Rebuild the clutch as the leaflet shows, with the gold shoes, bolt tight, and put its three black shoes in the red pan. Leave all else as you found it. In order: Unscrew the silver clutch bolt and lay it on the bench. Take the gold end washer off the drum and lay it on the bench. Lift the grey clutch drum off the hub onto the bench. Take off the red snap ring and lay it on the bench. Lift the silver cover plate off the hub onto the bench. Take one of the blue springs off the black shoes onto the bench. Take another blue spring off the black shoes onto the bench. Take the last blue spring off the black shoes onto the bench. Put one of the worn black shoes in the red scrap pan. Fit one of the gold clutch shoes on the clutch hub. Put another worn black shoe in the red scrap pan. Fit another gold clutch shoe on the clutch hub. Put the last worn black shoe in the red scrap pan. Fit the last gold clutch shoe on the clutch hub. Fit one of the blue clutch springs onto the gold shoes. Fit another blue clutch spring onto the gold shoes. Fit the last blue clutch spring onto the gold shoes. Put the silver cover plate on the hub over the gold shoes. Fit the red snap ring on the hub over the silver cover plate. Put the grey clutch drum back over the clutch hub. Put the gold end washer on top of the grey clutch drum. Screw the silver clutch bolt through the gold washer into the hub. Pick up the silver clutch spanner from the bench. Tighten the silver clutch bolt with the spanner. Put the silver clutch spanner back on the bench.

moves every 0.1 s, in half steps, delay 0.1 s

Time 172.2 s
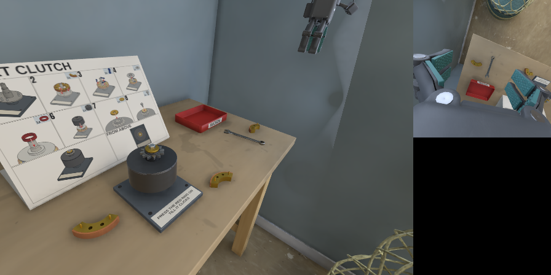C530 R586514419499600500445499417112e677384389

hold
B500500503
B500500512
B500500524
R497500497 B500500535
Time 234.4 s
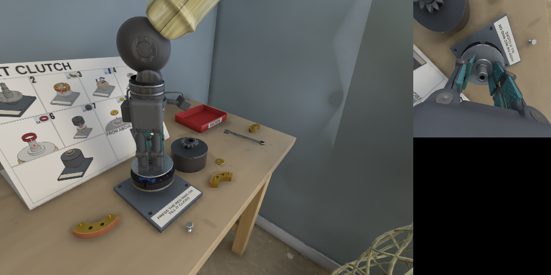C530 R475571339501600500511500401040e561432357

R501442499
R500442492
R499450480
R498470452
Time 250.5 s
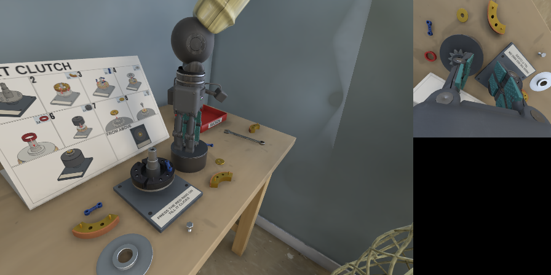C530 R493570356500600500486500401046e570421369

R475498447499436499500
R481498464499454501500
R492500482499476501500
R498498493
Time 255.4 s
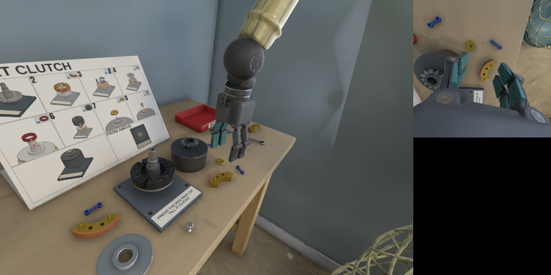C530 R518575360500600500565500424062e579417388

R383482471499442501500
R384492472499444501500
R393496472499448501500
R407498474499454501500e456562503
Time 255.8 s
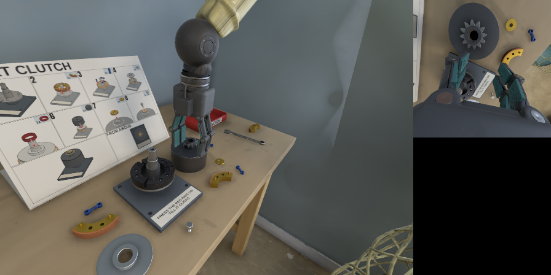C530 R493570354501600500591499458062e570430395

R431498480500466503500e467548500
R456498489500478503500
R479498494500488503500
hold
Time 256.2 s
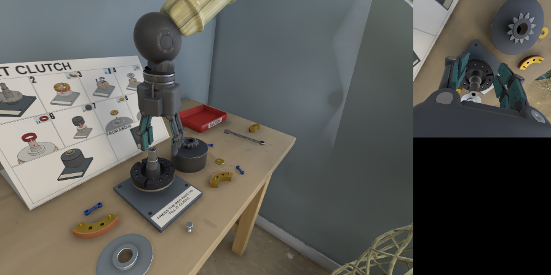C530 R477570351500600500599500483062e563440395

hold
hold
R501510499
R501522499
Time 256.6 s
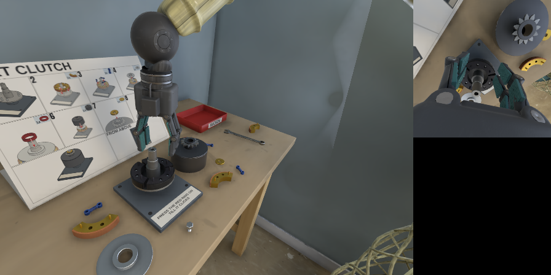C530 R476570350500600500599500485062e563441395

R501528499
R501528499
R501522499
R499514499500500500481
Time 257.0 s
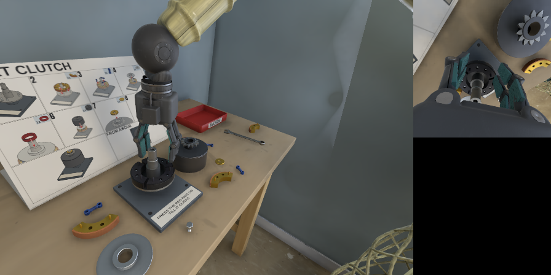C530 R477575350500600500599500485062e561443394

R499506499
hold
hold
R500498500
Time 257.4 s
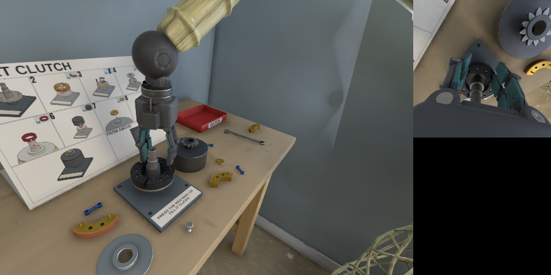C530 R476577350500600500599500485053e560444393

R501484499
R500464500
R503446503
R505444510
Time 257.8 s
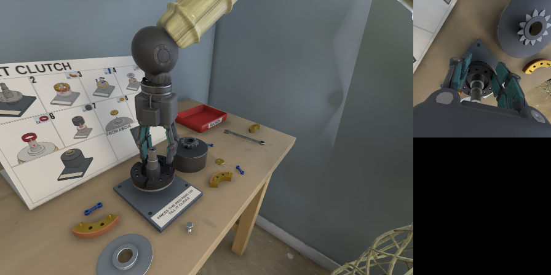C530 R476574350500600500599500485053e561442394

R513458531500504500500
R521476557500510500500e530486547
R529490587500512500500e535490562
R536500606499514499500
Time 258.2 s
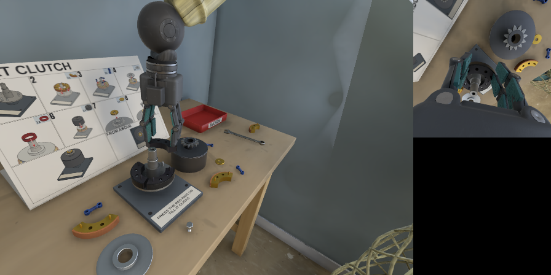C530 R478565355499600500599501483053e567437400

R539504612499516499500
R539506614501516499500
R539508614503516500500
R539510614501516499500e547504567
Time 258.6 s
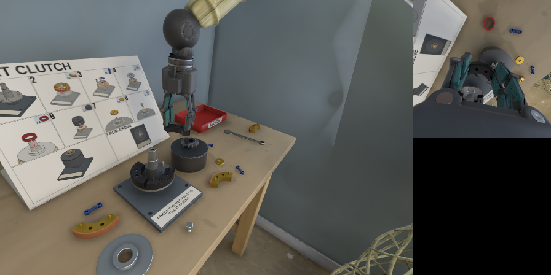C530 R486566378500600499596500472053e577435415

R540514613501516499500e547510567
R540516616500516500500
R539516614500516500500
R539516614503516500500
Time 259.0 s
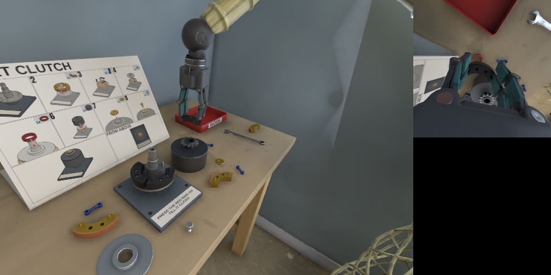C530 R495570406500600499591500460053e587437429

R539516614503516500500e545514552
R539516612500516500500e546520556
R539516614500516500500e546522553
R537516613503516500500e543520545
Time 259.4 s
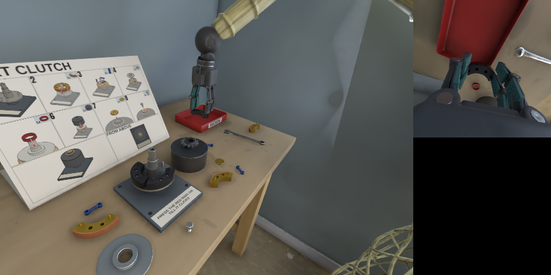C530 R504574431500600499586500449053e598441442

R535516600503516500500
R531516585501514499500
R524520566500510500500
R518528549
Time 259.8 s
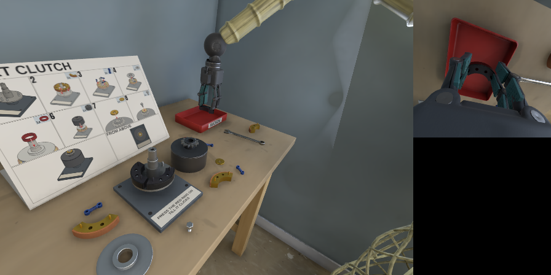C530 R511578451500600500580500440053e606445451

R510536525
R503540506503500500500
R501532496
R500516494501500501510
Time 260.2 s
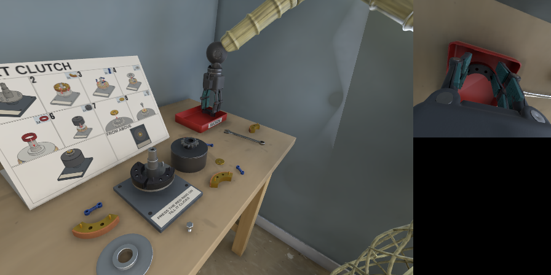C530 R514586461500600500578500438053e606450453

R501502493
R503500494500500500500
hold
R501498496
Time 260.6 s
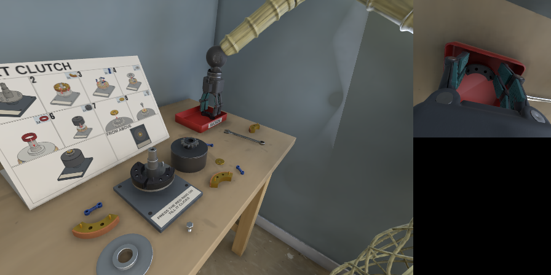C530 R514589461500600500578500438063e605450453

hold
hold
R500502500
hold
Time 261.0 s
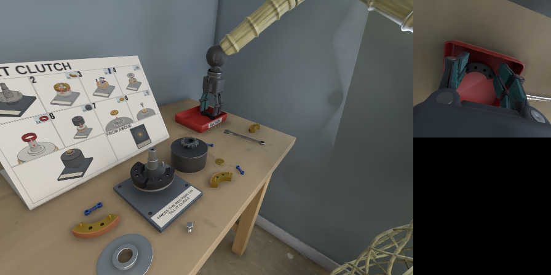C530 R514588460500600500578500438063e605450453

hold
hold
R500504506e503510508
hold
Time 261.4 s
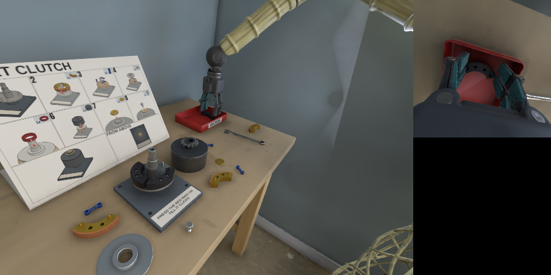C530 R514588460500600500578500438063e605451453

R500502500
R500498497
hold
hold
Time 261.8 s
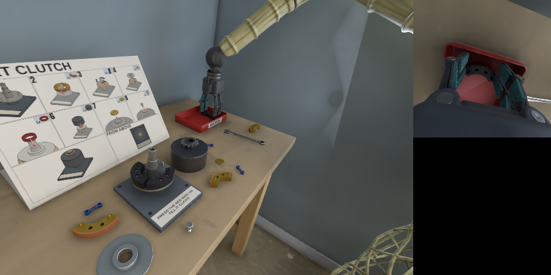C530 R514590461500600500578500438063e605452454

R501480496
R504464496
R512454490
R525458485501504499500
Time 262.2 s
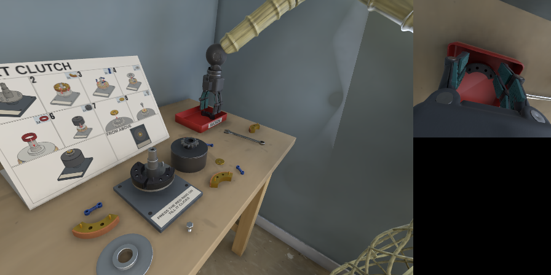C530 R514586461500600500578500437063e606449453

R535470480501528499500
R546486474500552500500e510462480
R559496468500568500500e506454470
R575502463500578500500e500446459
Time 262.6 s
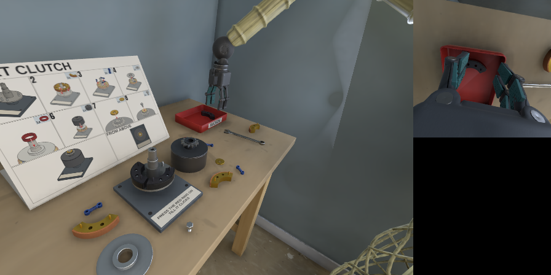C530 R521580457500600500564500423063e610439449

R583504460500582500500e495442449
R585506458500582500500e491446445
R585508458499582499500
R585508461499580499500
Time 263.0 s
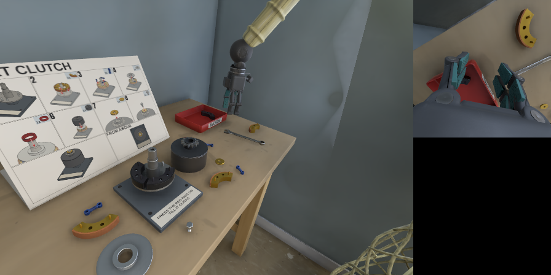C530 R538580449499600501509501400063e609425436

R582508467499578499500
R574510470499572499500
R557506474499556499500
R539500479500538500500
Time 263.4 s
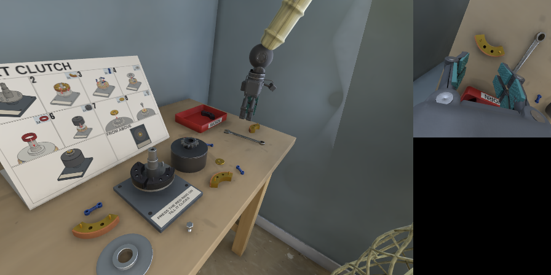C530 R555582441499600500453500412063e606416423

R519498488501518499500
hold
R500500500499500499500
hold
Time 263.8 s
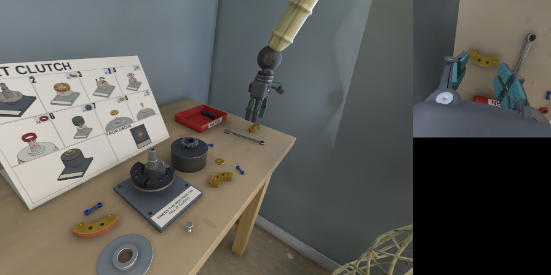C530 R560582438500600501438500422063e604413419

R501498499
hold
hold
R500500497
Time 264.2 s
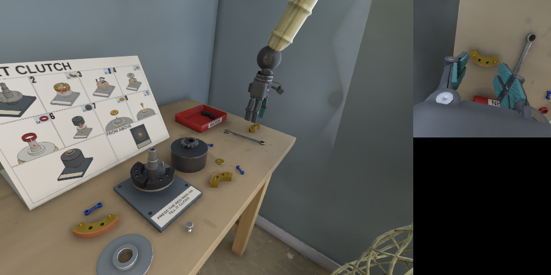C530 R560582438500600500438500422063e604413419

R500498494
R500496494
hold
hold
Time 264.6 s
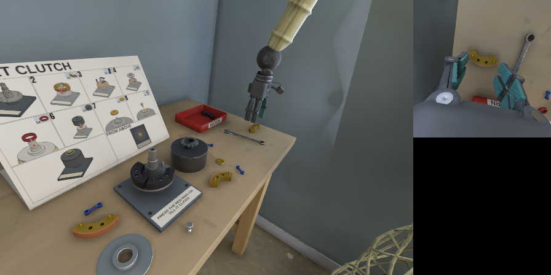C530 R560582437500600500438500422063e604413419

hold
R500510500
R497522500
R497528500
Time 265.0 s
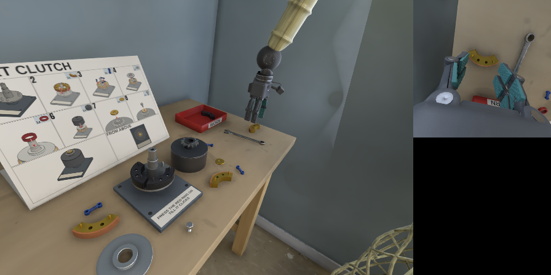C530 R560583437500600500438500422063e604414419

R497530500
R500524500
R500514500500500500481
hold
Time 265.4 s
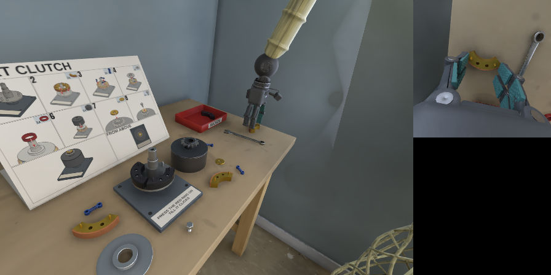C530 R560589438500600500438500422063e599418421

R500500497
hold
hold
hold
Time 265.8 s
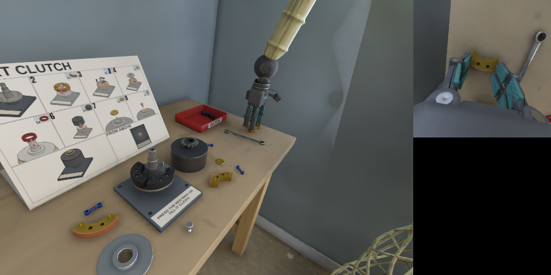C530 R560590438500600500438500422053e598419421

R501496499
R501482499
R499466499
R491454489
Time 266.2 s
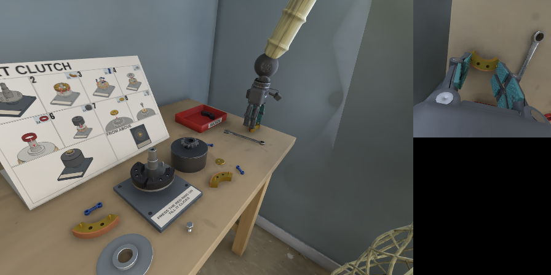C530 R560588438500600500438500422053e599418420

R481452477500502500500e517470475
R467462462500512500500e498476463
R453472448500522500500e478484450
R436476433500526500500e460488434
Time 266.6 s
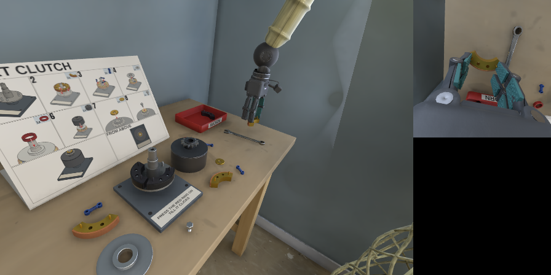C530 R555579433500600500435500424053e602412415

R424476420500528500500e454490423
R421476411500530500500e454494420
R420476410500530500500e457496420
R420476413499530501500e461498418
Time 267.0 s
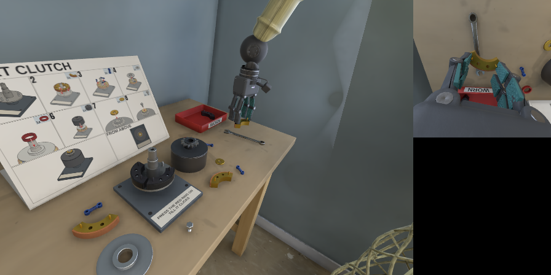C530 R540575417500600501420501439053e592410398

R417478413499530501500e462502417
R418478411499530501500e465504417
R418476411500530500500e467506415
R418476411501530501500
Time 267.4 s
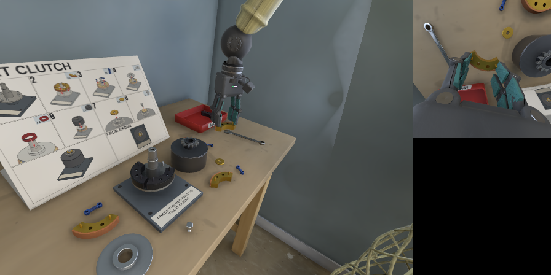C530 R522570398500600500409500459053e583410379

R417480413500530503500
R417484413499530501500
R417488413499530501500
R418492411499530501500
